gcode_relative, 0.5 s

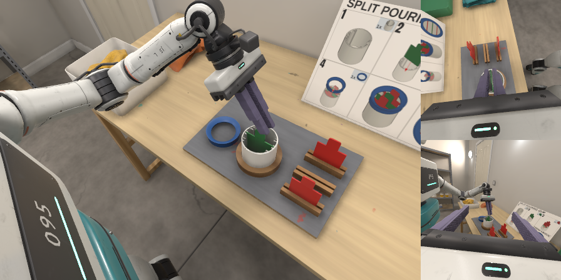R 374 -272 1163, 31 95 -7, 95 -31 1, 128. L 511 93 967, 13 -52 -84, -97 -24 0, 11. Base. Camera 243 -159 1424, 27 53 -80, 80 -59 -12

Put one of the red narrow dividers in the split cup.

T2 G91 G1 X-5.6 Y-104.9 Z-7.5 A0.7 B0.1 C0.0 S31.8
